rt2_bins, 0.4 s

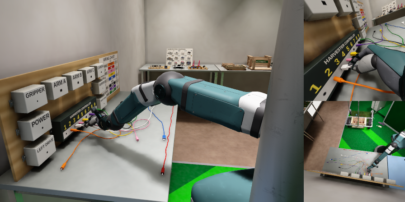R 743 518 69, 23 87 -44, 97 -26 0, 0, tips 13 47 123, 23 49 125, 7 44 68. Base. Camera -220 333 491, 94 -14 -31, -16 -99 -1

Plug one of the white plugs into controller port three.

0 122 136 127 128 128 131 255 128 128 128 128 128 128 128 128 126 128 128 128
